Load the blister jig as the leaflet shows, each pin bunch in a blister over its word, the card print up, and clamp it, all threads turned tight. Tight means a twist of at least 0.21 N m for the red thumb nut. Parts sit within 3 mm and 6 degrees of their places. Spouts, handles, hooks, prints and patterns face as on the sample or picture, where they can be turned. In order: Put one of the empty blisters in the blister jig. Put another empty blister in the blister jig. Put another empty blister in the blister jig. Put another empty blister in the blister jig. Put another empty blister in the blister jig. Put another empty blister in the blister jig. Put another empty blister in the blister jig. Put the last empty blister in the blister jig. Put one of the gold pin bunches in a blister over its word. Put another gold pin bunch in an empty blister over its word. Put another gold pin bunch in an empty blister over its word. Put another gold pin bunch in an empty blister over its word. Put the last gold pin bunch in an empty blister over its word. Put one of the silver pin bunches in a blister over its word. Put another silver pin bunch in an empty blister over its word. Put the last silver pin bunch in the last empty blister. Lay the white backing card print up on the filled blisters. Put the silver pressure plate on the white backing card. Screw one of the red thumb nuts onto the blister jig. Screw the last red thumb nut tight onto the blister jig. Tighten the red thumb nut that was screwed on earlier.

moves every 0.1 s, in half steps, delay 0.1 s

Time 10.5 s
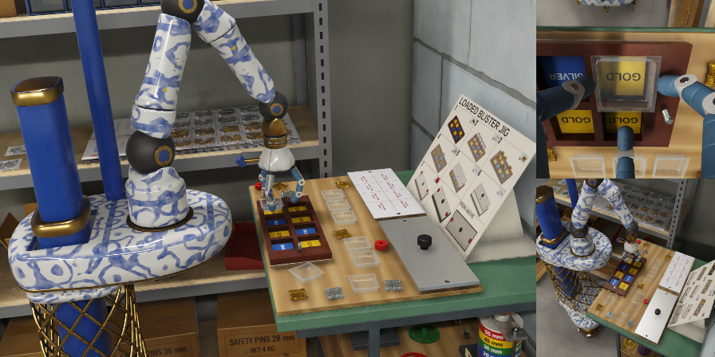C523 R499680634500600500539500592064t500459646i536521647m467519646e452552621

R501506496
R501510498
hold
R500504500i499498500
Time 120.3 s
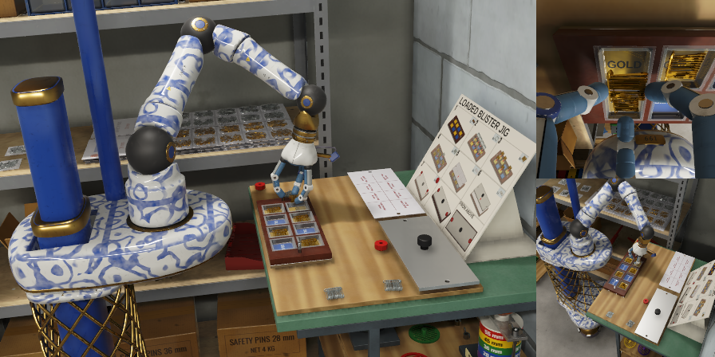C523 R507678634476597497462488408038t500473647i525515647m479512646e456578662

R500502500
hold
hold
R500502500500498500500
R502504501500494500500
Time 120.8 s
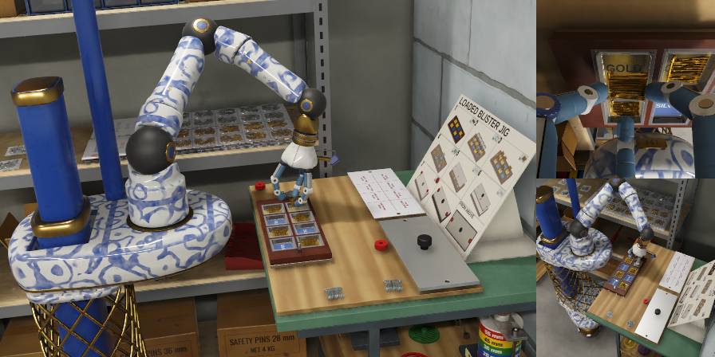C523 R507679634476597497463488408038t500473647i525515647m479512646e456578662

R502506501500492500500
R502508501500492500500
R500506500
R500504500t500502499i498497499
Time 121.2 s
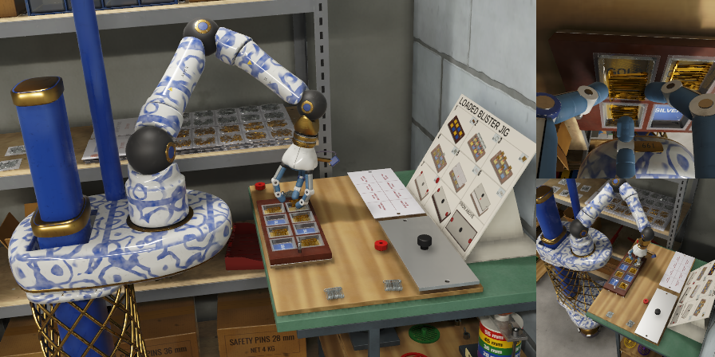C523 R507681635476597496467488406038t500473647i525515647m479512646e457579662

Rt500501500i499499500
Rt500499500i501500500
Rt500499500i501501500m499501500
Rt500498500i502501500m498501500
Rt500497500i502501500m497502500
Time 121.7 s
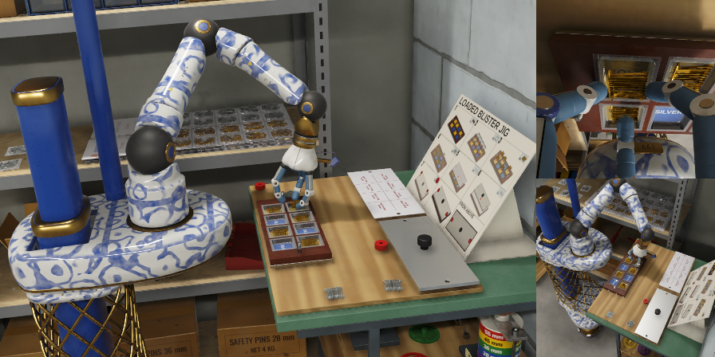C523 R507681635476597496467488406040t500471647i526516647m479512646e457579662

Rt500494500i505502500m493504500
Rt500494500i505502500m492505501
hold
Ri502500500
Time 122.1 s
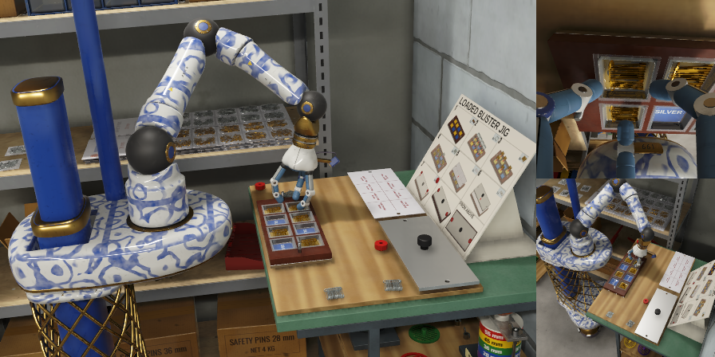C523 R507681635476597496467488406053t500465647i530518647m472516646e457579662

Rm498501500
hold
hold
R500488500
R499478497500498500500
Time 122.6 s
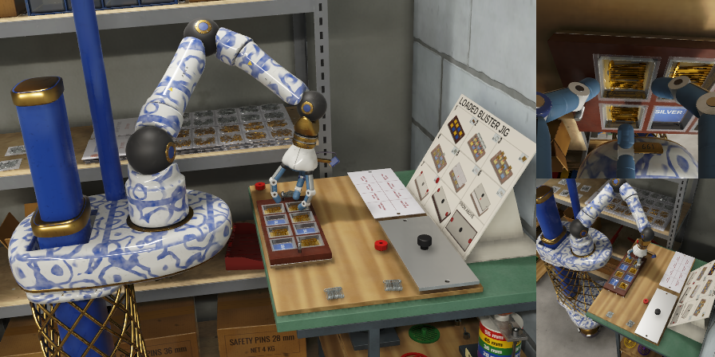C523 R507680635476597496467488406056t500464647i531518647m469518647e456578662

R502470482500492500500
R506468463501484498500
R512476436501472496500e508478477
R515486414502460494500e519478469
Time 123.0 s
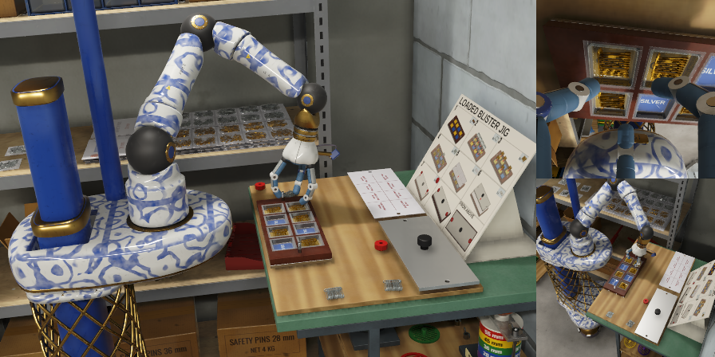C523 R509674627479597494478489403056t500464647i531518647m469518647e456574658

R520494400502454494500e529478457
R520498395504452493500e535476449
R518500394504452493500
R518500394502454494500
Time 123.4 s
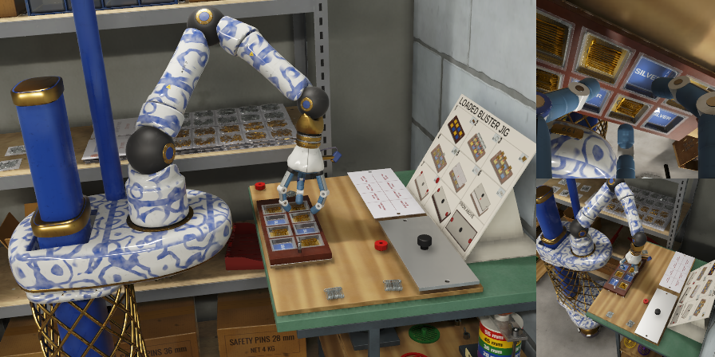C523 R513674605486599491512493401056t500464647i531518647m469518647e463569647

R520500395503454495500
R520500395504452493500
R520500393506452494500
R520498393506452494500
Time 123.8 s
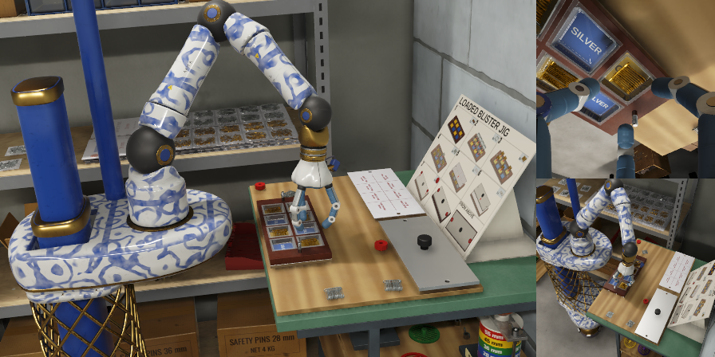C523 R518674582493599491545495411056t500464647i531518647m469518647e471565631

R521498394506452494500e537498421
R520500395505452496500
R520500393507452497500
R520500393508452498500
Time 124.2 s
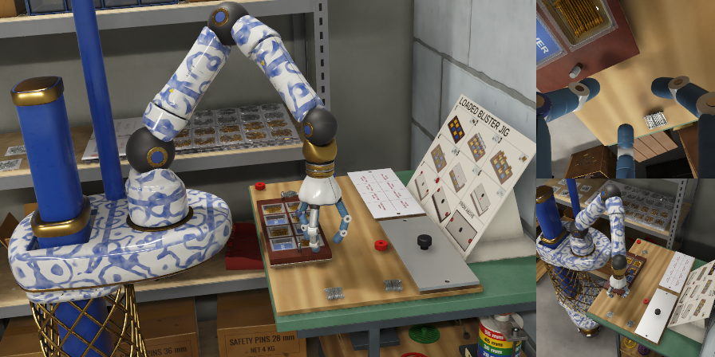C523 R522674560498600494573498431056t500464647i531518647m469518647e479565613

R520500395507454497500
R518502401507456497500
R514512418506464499500
R510524442503474499500
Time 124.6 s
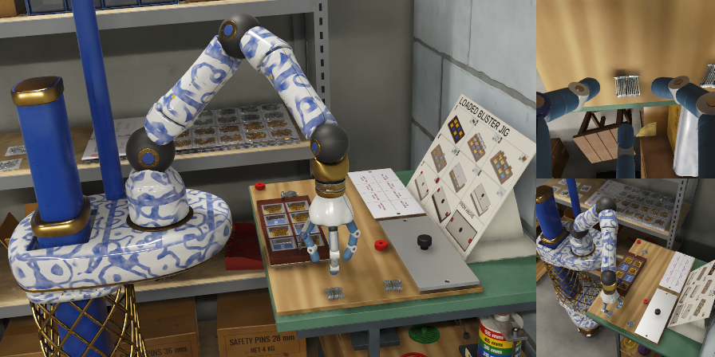C523 R526675539499600499590500457056t500464647i531518647m469518647e486570596

R507536468501486498500
R502540489e519524486
R499532497
R500522500500500500500
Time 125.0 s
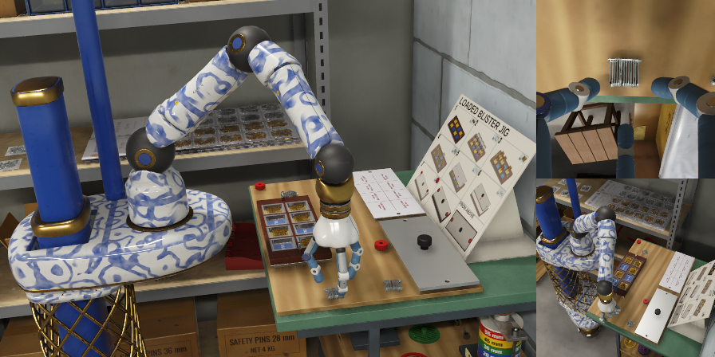C523 R527682535500600500593500463056t500464647i531518647m469518647e490575591

hold
hold
hold
R499504502
R499510502500502500500
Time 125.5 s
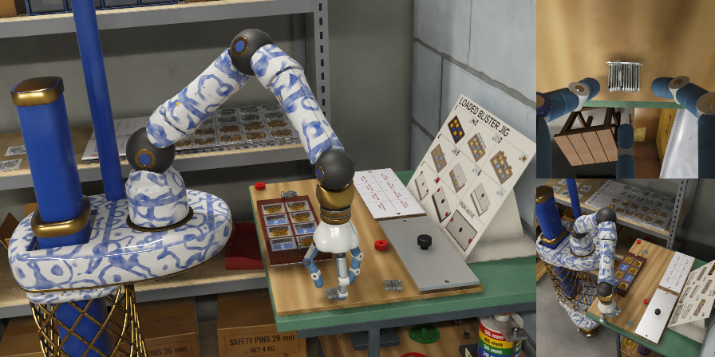C523 R527684535500600500593500463056t500464647i531518647m469518647e490576591

R497516501
R497520501500504500500
R497520501
R498516499t500504500i497498500m502499500
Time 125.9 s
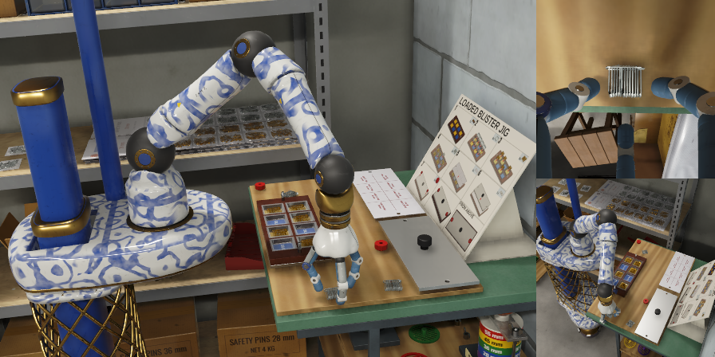C523 R527687535500600500592500461056t500464647i531518647m469518647e492577590

R500512500t500509500i492495500m507496500
Rt500513500i489494500m510494500
R499504502t500508500i489494500m510494500
Ri497498499m505497500
